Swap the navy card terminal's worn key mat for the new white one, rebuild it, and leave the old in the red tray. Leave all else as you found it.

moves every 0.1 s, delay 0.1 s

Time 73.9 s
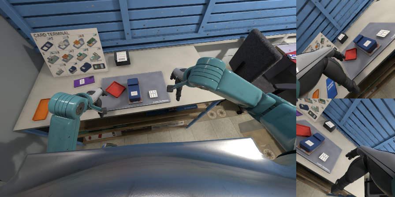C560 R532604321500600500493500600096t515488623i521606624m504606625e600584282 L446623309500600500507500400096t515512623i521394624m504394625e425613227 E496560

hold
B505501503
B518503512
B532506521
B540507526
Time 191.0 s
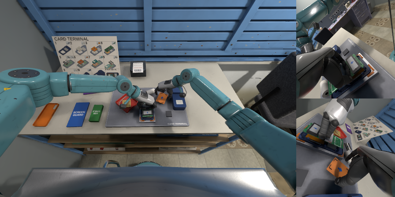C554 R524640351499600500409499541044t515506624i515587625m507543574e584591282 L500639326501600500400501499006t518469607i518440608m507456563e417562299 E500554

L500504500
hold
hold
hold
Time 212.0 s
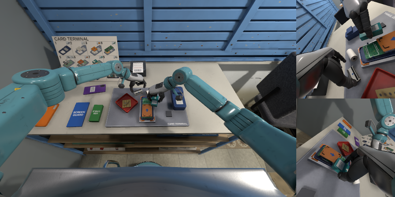C554 R509632335499600500401499516019t515523624i516571625m506544565e583592282 L485637363501600500410501456046t516495625i515412625m506457574e424564300 E500554

R475499473500487500500
R485504483500492500500m500501499
R493507491499496501500
R497505497
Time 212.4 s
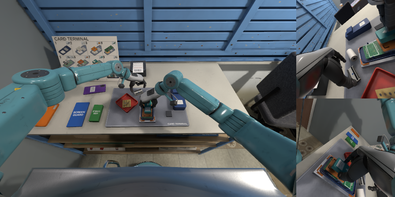C554 R500632325499600500400499501019t515523624i516571625m506544563e579593282 L485637363501600500410501456046t516495625i515412625m506457574e424564300 E500554

R498502499500499500500
hold
hold
hold
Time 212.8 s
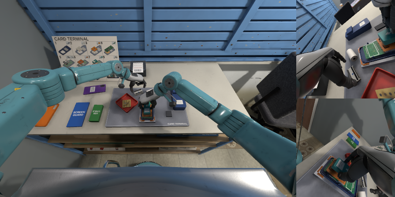C554 R500633324499600500400499499019t515523624i516571625m506545563e578594282 L485637363501600501410501456046t516495625i515412625m506457574e424564300 E500554

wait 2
R501503500500501501500 L500507500
R501506500 L500514500
R501507500500501501500 L501518499
R500505500t502509498 L500518500
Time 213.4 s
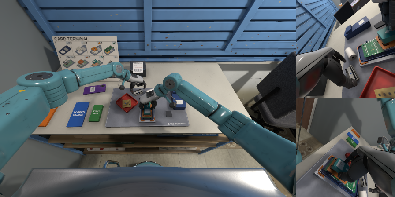C554 R500635324498600500400498500019t515523624i516571625m506545563e578594281 L485641363501600500410501456046t516495625i515412625m506457574e425566300 E500554

R500503500 L500514500
R499502500 L500510500
L500506500
R500500500 L500504500
